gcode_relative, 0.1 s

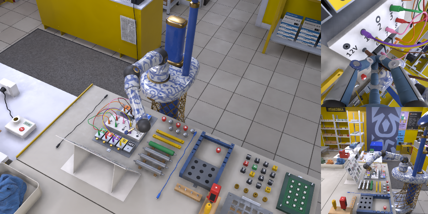R 482 92 927, -49 -47 -73, -66 -36 67, 0, tips 0 -4 147, 6 5 148, -7 4 148. Base. Camera 1516 763 2382, -62 -31 -72, -49 87 4

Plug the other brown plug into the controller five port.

G91 G1 X0.0 Y0.0 Z-0.4 A0.0 B0.0 C0.0 S6.8
